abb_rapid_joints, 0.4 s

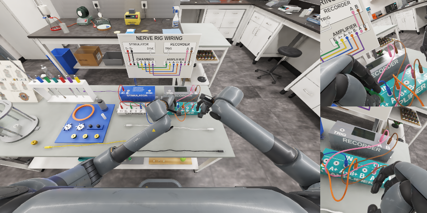R joints 6 56 -23 131 40 -79 70, 480 -215 148, -18 31 -93, 93 -25 -26, 9, tips 18 28 108, 26 64 109, 6 43 75, -13 40 67. L joints 17 14 -50 110 -7 -63 57, 526 -80 150, 18 -33 -92, -95 16 -25, 0, tips 15 -39 122, 24 -57 125, 6 -55 123, -13 -42 57. Torso joints 716. Base. Head 0 52. Camera 125 0 664, 62 0 -79, 0 -100 0
T_ROB_R: MoveAbsJ [5.9,56.3,-23.2,130.5,39.9,-79.3,69.6], vmax, fine, tool0;
T_ROB_R: g_MoveTo 9.4;
T_ROB_R: Set_thumb [17.6,28.0,107.7];
T_ROB_R: Set_index [25.5,64.4,108.9];
T_ROB_R: Set_middle [5.6,43.4,75.1];
T_ROB_R: Set_ring [-13.1,40.3,66.5];
T_ROB_L: MoveAbsJ [17.0,14.4,-49.9,109.9,-7.2,-62.6,57.4], vmax, fine, tool0;
T_ROB_L: g_MoveTo 0.1;
T_ROB_L: Set_thumb [15.2,-39.3,121.6];
T_ROB_L: Set_index [24.4,-56.9,124.6];
T_ROB_L: Set_middle [5.6,-55.0,123.1];
T_ROB_L: Set_ring [-13.5,-41.9,56.9];
Set_torso [716.3];
Set_base [0.0,0.0,0.0];
Set_head [0.0,51.9];

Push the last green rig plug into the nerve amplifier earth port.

T_ROB_R: MoveAbsJ [5.2,59.3,-29.1,131.5,22.0,-80.7,72.6], vmax, fine, tool0;
T_ROB_R: g_MoveTo 9.7;
T_ROB_R: Set_thumb [17.5,28.2,107.6];
T_ROB_R: Set_index [25.9,64.9,108.9];
T_ROB_R: Set_middle [5.6,43.4,75.2];
T_ROB_R: Set_ring [-13.3,40.7,66.2];
T_ROB_L: MoveAbsJ [30.1,14.2,-49.3,99.3,2.1,-68.5,46.6], vmax, fine, tool0;
T_ROB_L: g_MoveTo 0.0;
T_ROB_L: Set_thumb [19.6,-62.4,111.3];
T_ROB_L: Set_index [23.4,-41.4,118.3];
T_ROB_L: Set_middle [5.6,-44.2,117.6];
T_ROB_L: Set_ring [-13.2,-41.2,57.5];
Set_base [-0.1,0.0,0.0];
